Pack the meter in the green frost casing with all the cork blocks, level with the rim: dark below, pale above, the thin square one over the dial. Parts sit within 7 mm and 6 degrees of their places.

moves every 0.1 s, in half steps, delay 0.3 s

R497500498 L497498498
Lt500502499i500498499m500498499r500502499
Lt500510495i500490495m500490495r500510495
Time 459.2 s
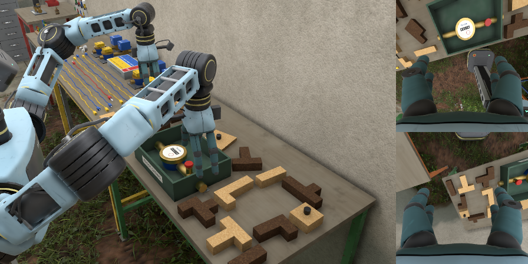C532 R498629425500600500472500596112t519434631i519566631m481566631r481434631e454587363 L457627532500600500528500404112t519566631i519434631m481434631r481566631e383592537

Lt500520489i500480489m500480489r500520489
R500498497 Lt500524484i500475484m500475484r500525484
Lt500519486i500479485m500479485r500521485
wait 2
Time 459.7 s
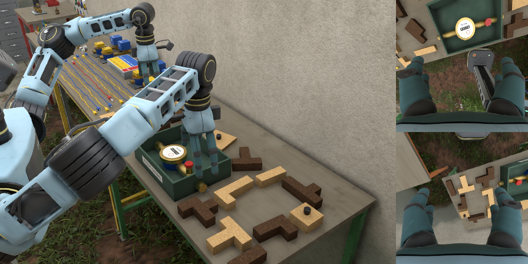C532 R498629425500600500472500596112t519434631i519566631m481566631r481434631e454587363 L457627532500600500528500404112t519580624i519422625m481422625r481578625e383592537

Li500498498m500498498r500502498
hold
Rt500498499i500503499m500503499r500497499
Rt500490495i500511495m500511495r500489495
Rt500480489i500520489m500520489r500480489
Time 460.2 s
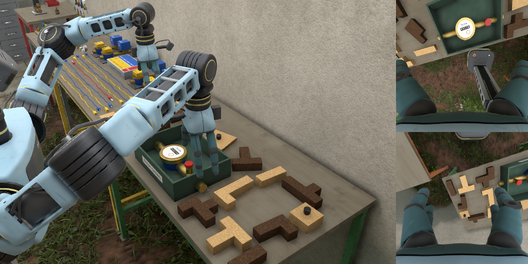C532 R498629425500600500472500596112t519434631i519566631m481566631r481434631e455587363 L457627532500600500528500404112t519593614i519406613m481406613r481594613e383592537

Rt500475484i500525484m500525484r500475484
Rt500481486i500520485m500520485r500480485
hold
Rt500496496
hold
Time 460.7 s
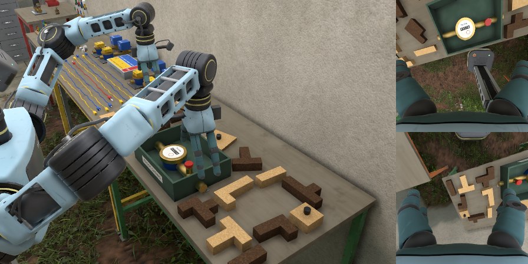C532 R498629425500600500472500596112t519416622i519582623m481582623r481418623e455587363 L457627532500600500528500404112t519593614i519406613m481406613r481594613e383592537

hold
B502502502
B509507506
L500500500 B518514511
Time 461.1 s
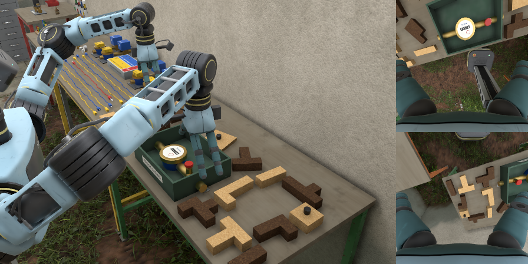C532 R498629425500600500472500596112t519407614i519594613m481594613r481406613e454587363 L457627532500600500528500404112t519593614i519406613m481406613r481594613e383592537

B527520516
B535527522
B542533526
B547537530
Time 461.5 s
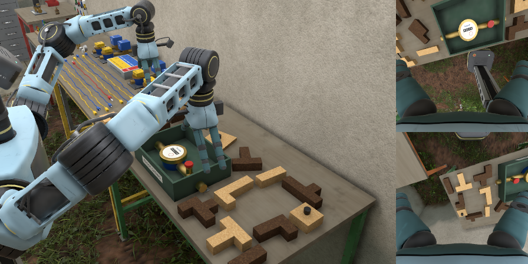C532 R501628431500600500470500595112t519406613i519594613m481594613r481406613e458588368 L458626537500600500530500405112t519593614i519406613m481406613r481594613e384592541

B550540532
B553542534
B554543534
B553543534
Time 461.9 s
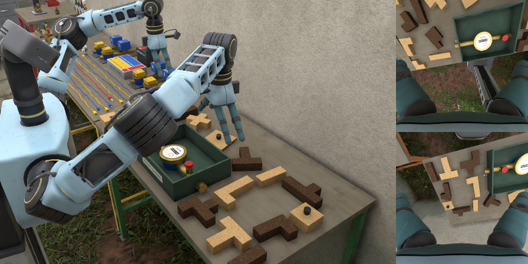C532 R515629466500600500461500592112t519406613i519594613m481594613r481406613e478588400 L462627568500600500539500408112t519593614i519406613m481406613r481594613e388592565

B551541533
B548538530
B542533527
B536528523
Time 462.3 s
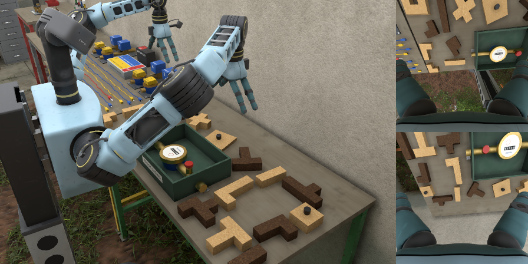C532 R526629504500600500453500588112t519406613i519594613m481594613r481406613e496587435 L463627600500600500547500412112t519593614i519406613m481406613r481594613e390592589

B528522518
B520515512
B510508507
hold
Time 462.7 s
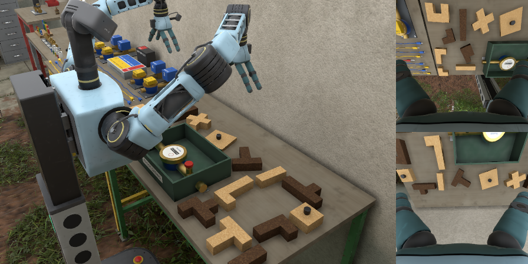C532 R531629529500600500447500585112t519406613i519594613m481594613r481406613e504587455 L462627621500600499553500415112t519593614i519406613m481406613r481594613e389592604

hold
hold
hold
hold
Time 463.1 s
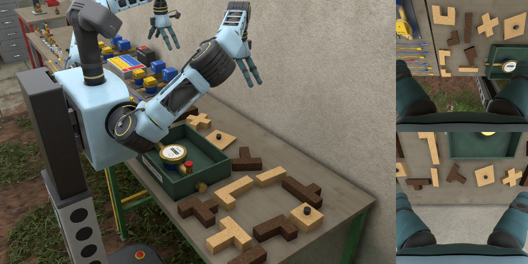C532 R531628536500600500446500584112t519406613i519594613m481594613r481406613e507587463 L461627626500600500555500416112t519593614i519406613m481406613r481594613e389592610

hold
hold
hold
R497514468500480500500t500507505i500493505m500493505r500507505
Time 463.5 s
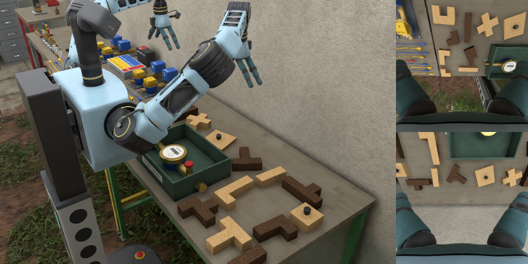C532 R532629536500600500446500584112t519406613i519594613m481594613r481406613e507587464 L461627626500600500554500416112t519593614i519406613m481406613r481594613e389592610

R499532439500458500500t500513508i500487508m500487508r500513508
R499552409500434500500t500513508
R501560390500420500500t500513508i500490506m500490506r500510506
R499564380500414500500t500512508i500489507m500489507r500511507
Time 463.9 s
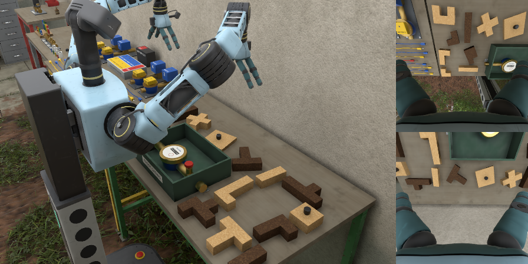C532 R531631532500600500438500579112t519412618i519589617m481589617r481411617e509588460 L461627626500600500554500416112t519593614i519406613m481406613r481594613e389592610

R497566379499412502500t500512507i500489507m500489507r500511507
R497568379499412502500t500511506i500487508m500487508r500513508
R497568382499412502500t500511504i500487506m500487506r500513506
R499568380499412502500t500509502i500488504m500488504r500512504e486570391
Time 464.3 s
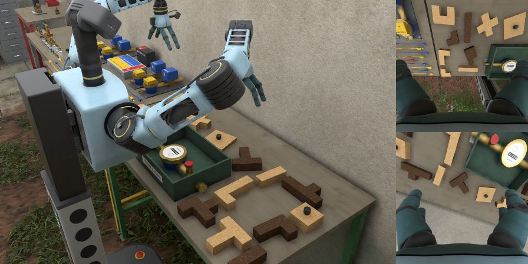C532 R532641514500600500409500542112t519428627i519576625m481576625r481424625e512595440 L461627626500600500554500416112t519593614i519406613m481406613r481594613e389592610

R497566379498410499500t500514501i500488502m500488502r500512502
R497566379498410499500t500512500i500487501m500487501r500513501
R497566379497410500500t500511500i500488500m500488500r500512500
R497568379497412500500t500511500i500489500m500489500r500511500
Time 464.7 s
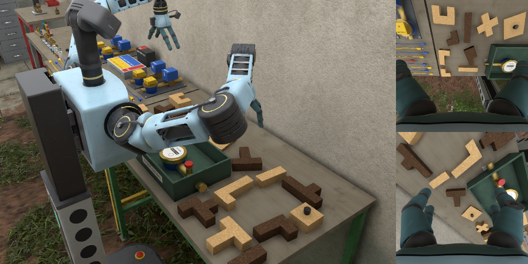C532 R532651497500600501400500499109t519439631i519564631m481564631r481436631e512604425 L461627626500600500554500416112t519593614i519406613m481406613r481594613e389592610

R497568379497412500500t500511500i500490500m500490500r500510500
R497568379497412500500t500511500i500489500m500489500r500511500
R497568379497410500500t500511500i500489500m500489500r500511500
R497568379497410500500t500511500i500489500m500489500r500511500
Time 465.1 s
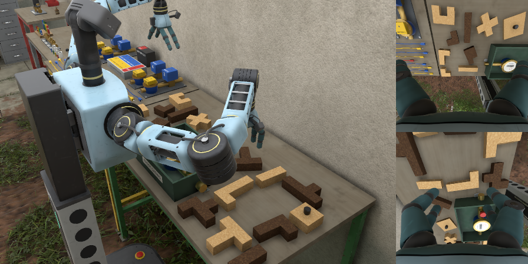C532 R531662477500600501414501450080t519454631i519550631m481550631r481450631e505619408 L461627626500600500554500416112t519593614i519406613m481406613r481594613e389592610

R497568379497410500500t500505500i500489500m500489500r500511500
R499568380498412499500t500501500i500499500m500499500r500501500e402558457
R497568379498412499500t500510498i500486498m500486498r500514498e401538464
R498568378498412499500t500502500i500496500m500496500r500504500
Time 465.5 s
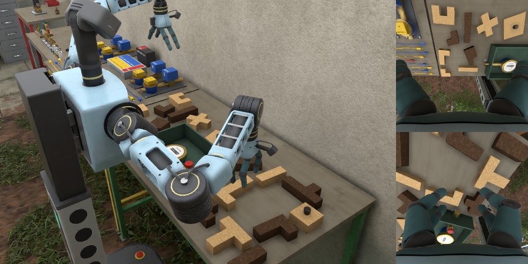C532 R531674457500600501450501414055t519467631i519538632m481538632r481462632e492636396 L461627626500600500554500416112t519593614i519406613m481406613r481594613e389592610

R499566376496412499500t500509498i500486497m500486497r500514497
R498566378496412499500t500497500i500501500m500501500r500499500
R497564382497414500500t500497500e430512489
R497554399498428499500t500495501e444510495
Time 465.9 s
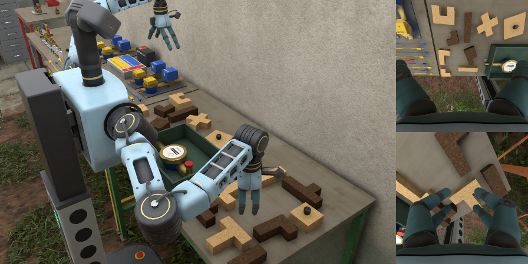C532 R531685438500600502498502400040t519472631i519529631m481529631r481471631e476644390 L461627626500600500554500416112t519593614i519406613m481406613r481594613e389592610

R497542422498444499500e461508498
R498526450498464499500
R499516472498478499500
R498506486
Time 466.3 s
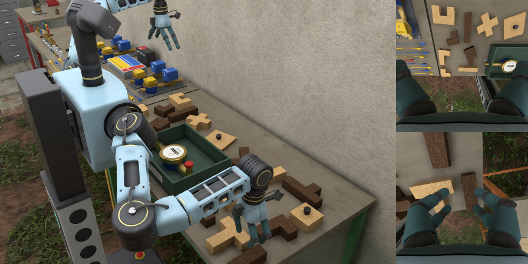C532 R531696418500600501546501411044t519470631i519530631m481530631r481470631e461647387 L461627626500600500554500416112t519593614i519406613m481406613r481594613e389592610

hold
hold
hold
hold
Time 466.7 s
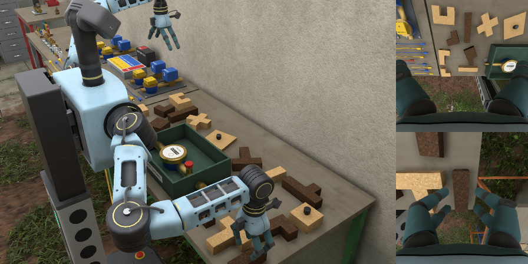C532 R531698415500600500555500416044t519469631i519530631m481530631r481470631e460647387 L461627626500600500554500416112t519593614i519406613m481406613r481594613e389592610

hold
hold
R497498500
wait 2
R498520503
R498538506499500502500
R499546504
R499540502e504504501
R499532502
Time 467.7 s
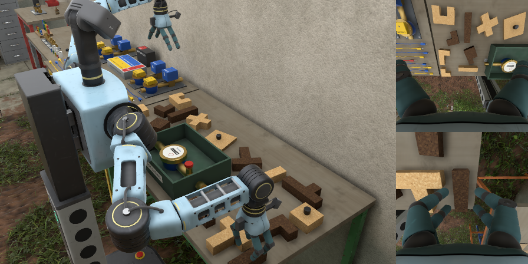C532 R531698415500600500555500416044t519469631i519530631m481530631r481470631e460647387 L461627626500600500554500416112t519593614i519406613m481406613r481594613e389592610

R497526500
R497516500
R498508499
hold
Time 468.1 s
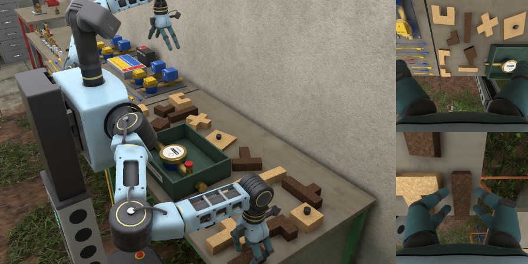C532 R531706415499600500555500416044t519469631i519530631m481530631r481470631e461647387 L461627626500600500555500416112t519593614i519406613m481406613r481594613e389592610

hold
hold
Rt500505500i500495500m500495500r500505500
hold
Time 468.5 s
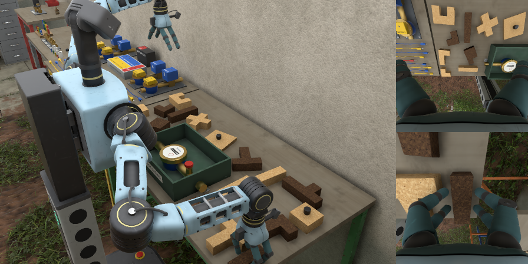C532 R531708415499600500555500416044t519469631i519530631m481530631r481470631e461647387 L461627626500600500554500416112t519593614i519406613m481406613r481594613e389592610

Rt500505500
Rt500505500i500495500m500495500r500505500
Rt500506498i500491498m500491498r500509498
Rt500516494i500475491m500475491r500525491
Rt500524490i500463482m500463482r500537482
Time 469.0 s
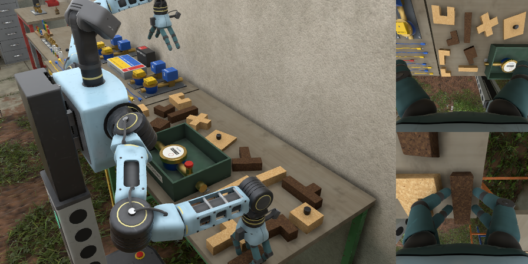C532 R531708415499600500555500416036t519474631i519526631m481526631r481474631e461647387 L461627626500600500554500416112t519593614i519406613m481406613r481594613e389592610

Rt500522491i500466484m500466484r500533484
Rt500519493i500468485m500468485r500531486
Rt500518494i500470487m500470487r500529488
Rt500517494i500471488m500471488r500528488
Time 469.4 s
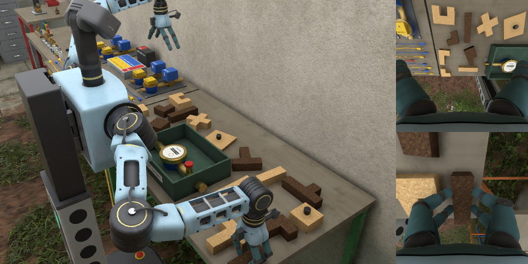C532 R531708415499600500555500416030t519477630i519524631m481524631r481477630e461647387 L461627626500600500554500416112t519593614i519406613m481406613r481594613e389592610

Ri500472488m500472488r500527488
Rt500516495r500526489
R497480500
R498446503e496502499
R488422529
R474418571i500473489m500473489
R459434612500500500500r500525490e523496500
R450452641e543494503
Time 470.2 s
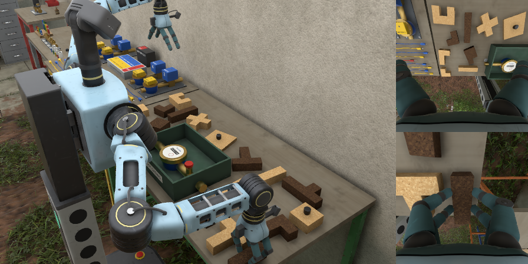C532 R531702416500600500555500416031t519477630i519524631m481524631r481477630e460647387 L461627626500600500554500416112t519593614i519406613m481406613r481594613e389592610

R453464653t500515495e571486509
R464470659e602468515
R476472663e629454529
R479474665e648442550
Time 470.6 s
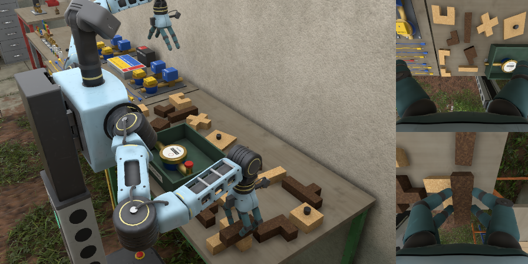C532 R525693433500600499555499416031t519477630i519524631m481524631r481477630e464646387 L461627626500600500555500416112t519593614i519406613m481406613r481594613e389592610

R475476665
R463476663
R447476658
R430476653
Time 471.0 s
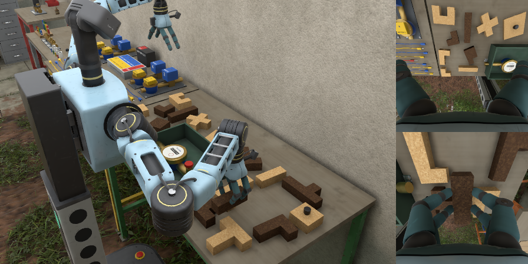C532 R521688464500600499555499416031t519477630i519524631m481524631r481477630e490637395 L462627626500600500554500416112t519593614i519406613m481406613r481594613e389592610

R415478647
R404482641
R403488640504500501500e568434661
R412492644e551442673
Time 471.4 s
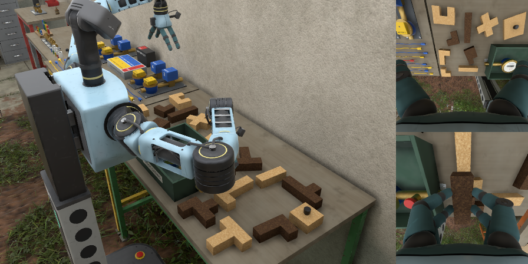C532 R512684489500600498554498416031t519477630i519524631m481524631r481477630e510622414 L461627626500600500554500416112t519593614i519406613m481406613r481594613e389592610

R423494650e534454680
R432494654e514470685
R437494658e496480679
R439494658
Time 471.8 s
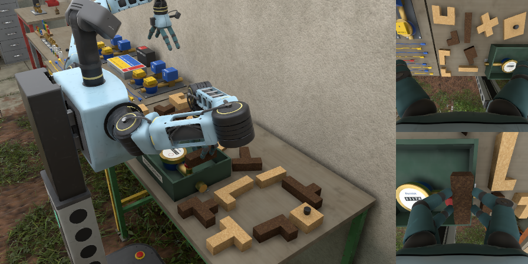C532 R498682513501600499555499416031t519477630i519524631m481524631r481477630e520612442 L461627626500600500554500416112t519593614i519406613m481406613r481594613e389592610

R439494658
R439496655
R446502635
R460514601
